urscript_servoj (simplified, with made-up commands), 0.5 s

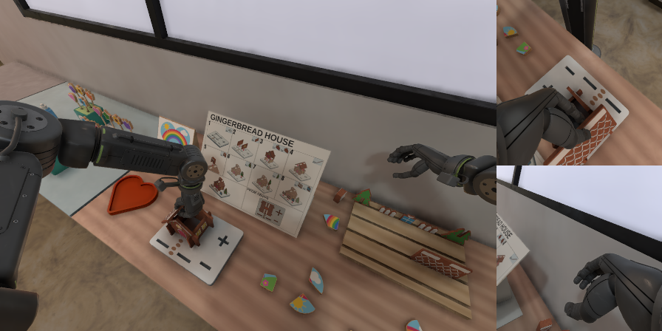R joints 55 84 -65 109 74 -22 33, 542 -339 300, 30 36 -88, 94 4 33, 30, tips 12 18 104, 18 60 105, 4 60 105, -11 61 102, -23 62 92. L joints 97 34 -130 96 94 -67 -61, 460 247 139, 18 67 -72, 48 58 66, 3, tips 13 -29 105, 17 -45 106, 4 -44 105, -10 -41 102, -24 -41 92. Torso joints 890. Base. Camera 134 6 701, 69 6 -72, 9 -100 0
right: servoj([0.9576, 1.4668, -1.1334, 1.9093, 1.2995, -0.3916, 0.5698])
right: rq_move(161)
right: set_thumb([0.012, 0.018, 0.104])
right: set_index([0.018, 0.060, 0.105])
right: set_middle([0.004, 0.060, 0.105])
right: set_ring([-0.011, 0.061, 0.102])
right: set_little([-0.023, 0.062, 0.092])
left: servoj([1.6865, 0.6014, -2.2713, 1.6734, 1.6434, -1.1651, -1.0727])
left: rq_move(245)
left: set_thumb([0.013, -0.029, 0.105])
left: set_index([0.017, -0.045, 0.106])
left: set_middle([0.004, -0.044, 0.105])
left: set_ring([-0.010, -0.041, 0.102])
left: set_little([-0.024, -0.041, 0.092])
set_torso([0.890])
set_base([0.000, 0.000, 0.0000])

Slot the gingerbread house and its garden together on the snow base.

right: rq_move(160)
right: set_ring([-0.011, 0.060, 0.102])
left: servoj([1.6737, 0.5975, -2.2726, 1.6642, 1.6363, -1.1560, -1.0728])
left: rq_move(255)
left: set_thumb([0.012, -0.042, 0.100])
left: set_index([0.018, -0.036, 0.103])
left: set_middle([0.004, -0.043, 0.104])
left: set_ring([-0.010, -0.040, 0.101])
set_base([0.000, 0.000, -0.0001])
